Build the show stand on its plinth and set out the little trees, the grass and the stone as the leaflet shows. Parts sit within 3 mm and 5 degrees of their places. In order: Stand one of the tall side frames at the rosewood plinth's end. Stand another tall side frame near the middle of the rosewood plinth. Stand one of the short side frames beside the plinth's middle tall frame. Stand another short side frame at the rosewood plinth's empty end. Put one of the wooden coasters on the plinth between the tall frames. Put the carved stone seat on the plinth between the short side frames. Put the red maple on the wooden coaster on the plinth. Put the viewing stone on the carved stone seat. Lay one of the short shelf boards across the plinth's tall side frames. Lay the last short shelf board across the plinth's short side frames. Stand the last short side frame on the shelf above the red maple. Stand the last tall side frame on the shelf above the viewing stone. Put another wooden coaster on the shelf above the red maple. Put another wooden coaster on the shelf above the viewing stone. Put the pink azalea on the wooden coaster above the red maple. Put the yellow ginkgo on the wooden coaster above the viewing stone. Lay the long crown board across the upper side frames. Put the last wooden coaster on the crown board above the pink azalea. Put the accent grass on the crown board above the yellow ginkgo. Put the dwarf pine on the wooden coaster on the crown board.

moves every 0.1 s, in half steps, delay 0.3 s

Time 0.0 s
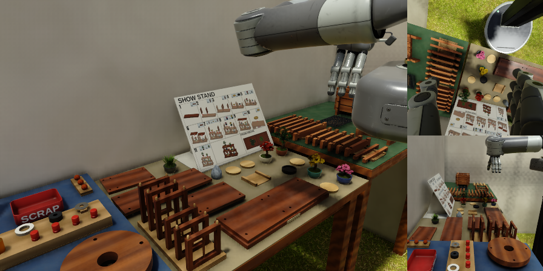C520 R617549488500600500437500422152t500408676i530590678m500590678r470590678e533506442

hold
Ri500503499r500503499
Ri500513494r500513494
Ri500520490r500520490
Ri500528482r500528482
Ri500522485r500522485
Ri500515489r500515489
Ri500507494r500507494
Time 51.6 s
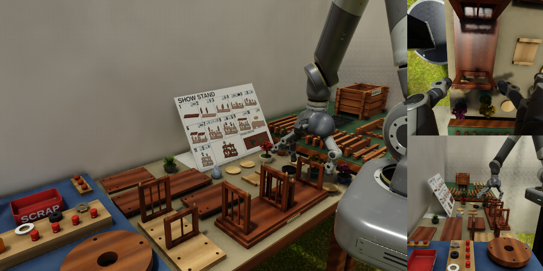C520 R582606464499600501438499579102t500436676i530625657m500562678r470623658e587456406

R500462500i500505496
R500462500i500504496
R500472500i500501499
R500484500
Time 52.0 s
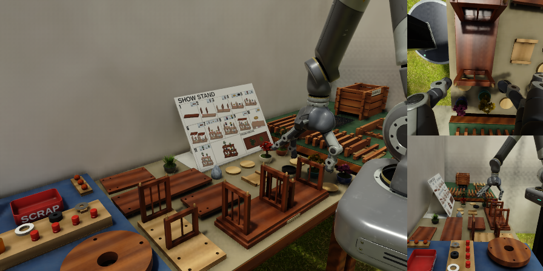C520 R582600464499600501438499579103t500436676i530624658m500562678r470625657e589454401

Ri500503497
Ri500503497
hold
hold
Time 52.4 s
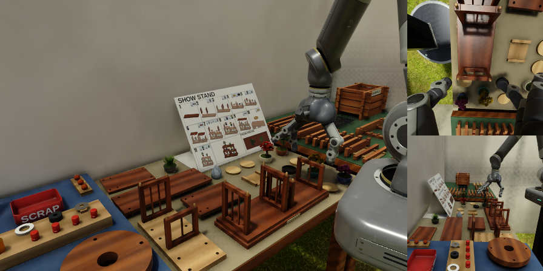C520 R582596464499600501438499579103t500436676i530623659m500562678r470625657e590453397

R496494507501492498500t500508500i500502498m500492500
R489488513501482498500t500512500m500488500
R480488523500468500500m500488500
R473492531499458502500t500508500m500488496
R466494537500448500500m500488490
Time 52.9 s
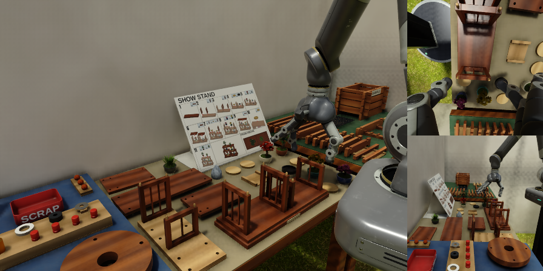C520 R581594465500600501433499574092t500441676i530622660m500556678r470625657e589453397

R463494542500442500500t500504500
R462496544500440500500t500509492m500495492
R462498544500440500500t500510490m500501500
R462502544500440500500t500507500i500502499m500491496r500499501
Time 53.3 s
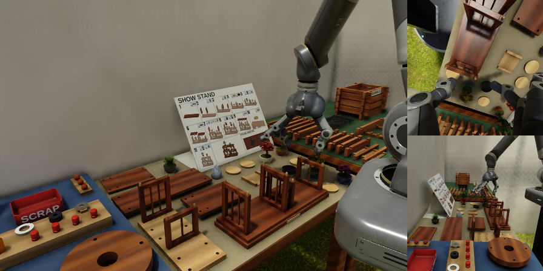C520 R574593473500600501410499544069t500448676i530622660m500540670r470625657e587455403

R462504544500438500500t500500499i500503497m500499498r500500499
R460510544501438503500t500502495
R460512544501440503500t500506497i500499501m500496500r500499501
R462512544502440501500t500501496i500501499m500502500r500503497
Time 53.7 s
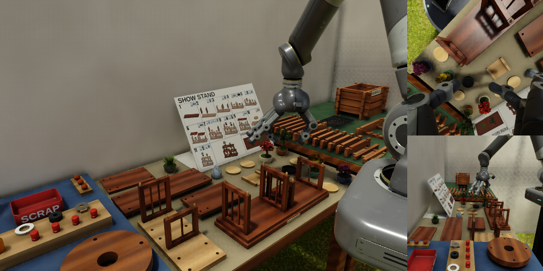C520 R566593483500600500400500497055t500457671i530622659m500535666r470624658e585459411

R462514544500440500500t500501499m500498499
R462514544500440500500t500503499i500497503m500494498r500500499
R462514544502440501500t500499497i500501499m500503500r500505496
R463512542502440501500t500498498m500504501r500503497
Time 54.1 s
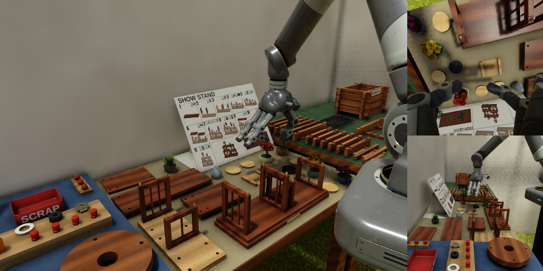C520 R557596492500600499412499452052t500460666i530624658m500536666r470621660e583464421

R462512544502438501500r500503497
R460516544502438501500r500505496
R460524544502440501500r500503497
R466550537500448500500r500506495
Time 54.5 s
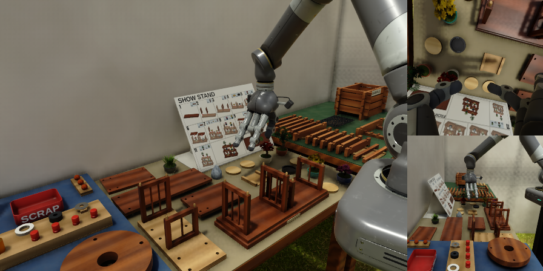C520 R548599502500600499444499417054t500460664i530624657m500537666r470620662e582471430

R473576531502458501500
R482576521502472501500
R490558511502486501500
R495536503502494501500
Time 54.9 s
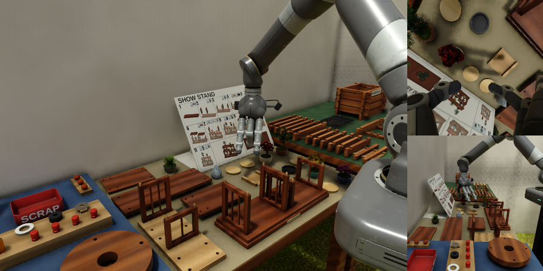C520 R541609511500600499481499402056t500459664i530625657m500538666r470622659e580482442

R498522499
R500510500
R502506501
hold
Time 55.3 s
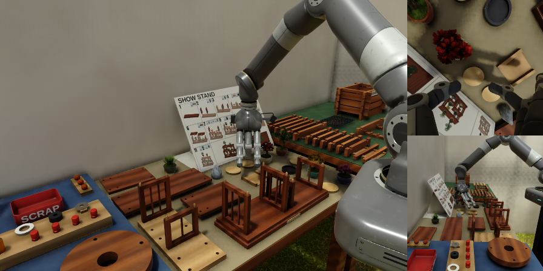C520 R539619512500600500488500401056t500459664i530625657m500538666r470624657e578488446

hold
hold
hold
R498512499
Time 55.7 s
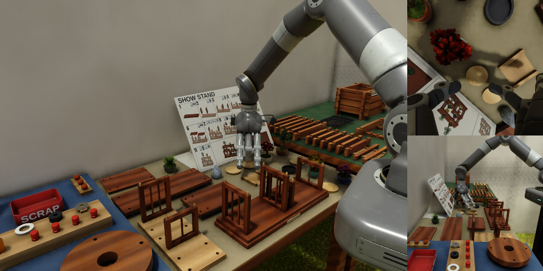C520 R540620512500600500488500401056t500459664i530625657m500538666r470624657e578488446

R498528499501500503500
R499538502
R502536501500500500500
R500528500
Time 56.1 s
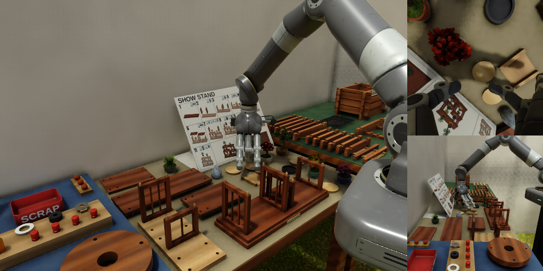C520 R539623512500600500488500401056t500459664i530625657m500538666r470624657e578489447

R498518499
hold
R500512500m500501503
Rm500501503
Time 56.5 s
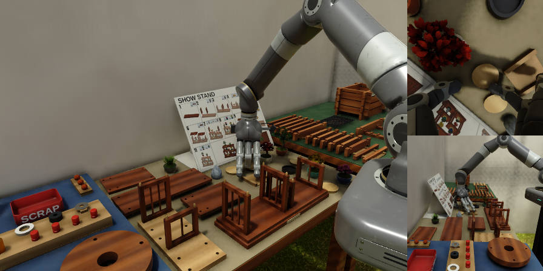C520 R539628512500600500488500401055t500459664i530625657m500538664r470624657e577493450

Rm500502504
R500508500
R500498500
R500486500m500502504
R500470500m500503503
